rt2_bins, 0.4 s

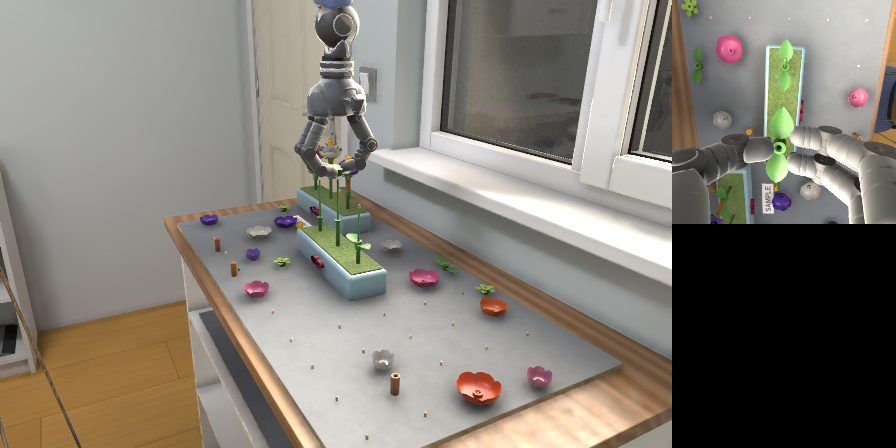R 718 -90 210, 0 0 -100, -100 7 0, 13, tips 0 -21 159, 15 15 160, -15 14 161. Base. Camera 261 -943 469, 44 83 -35, 88 -47 0

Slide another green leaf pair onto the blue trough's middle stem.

0 127 130 120 130 117 137 255 128 128 128 128 128 128 128 128 128 128 128 128
